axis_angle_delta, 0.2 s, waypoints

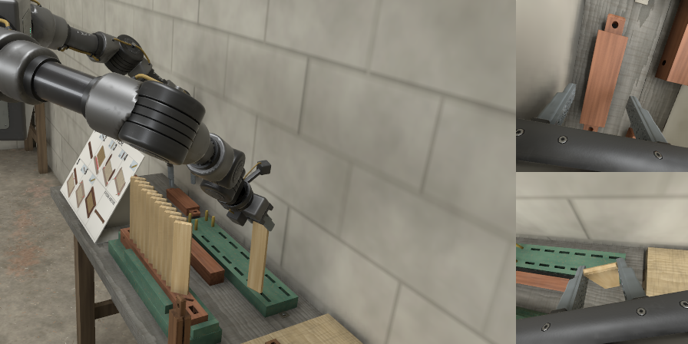R 625 -244 261, 60 39 -70, 54 -84 0, 41. L 582 417 88, 3 -17 -98, -97 -23 1, 72. Base. Camera 214 -1238 790, 34 87 -35, 94 -33 10

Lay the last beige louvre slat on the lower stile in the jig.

right position: -5.7 -1.2 1.0; rotation: -0.01 0.06 1.00 11.5; gripper: 3.0
left position: 0.0 0.1 -0.1
